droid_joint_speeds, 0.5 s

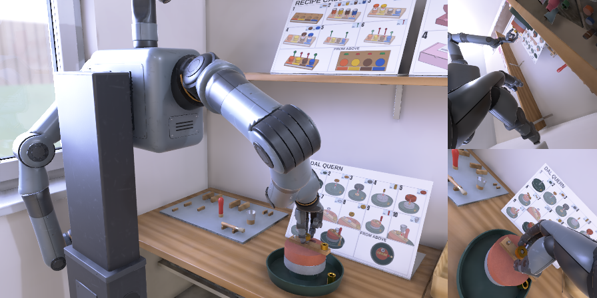R joints -41 70 -18 128 7 -28 48, 337 -330 130, 0 -1 -100, 98 21 -1, 29, tips 16 24 123, 26 70 125, 6 69 124, -13 40 62. L joints -53 13 -20 62 -9 104 -91, 91 265 114, 88 34 32, -28 94 -22, 96, tips 17 13 122, 29 -106 123, 6 -107 125, -18 -107 121. Torso joints 851. Base. Camera -547 -792 614, 73 64 -23, 66 -75 0

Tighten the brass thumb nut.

[0.01, 0.03, 0.01, -0.01, 0.13, 0.06, -0.15, 0.70, 0.000, 0.000, 0.000, 0.000, 0.000, 0.000, 0.000, 0.002, 0.000, 0.000, 0.000, 0.003, 0.00, 0.00, 0.00, 0.00, 0.00, 0.00, 0.00, 0.00, 0.000, 0.000, 0.000, 0.000, 0.000, 0.000, 0.000, 0.000, 0.000, 0.000, 0.000, 0.000, 0.001, 0.000, 0.000, 0.002]
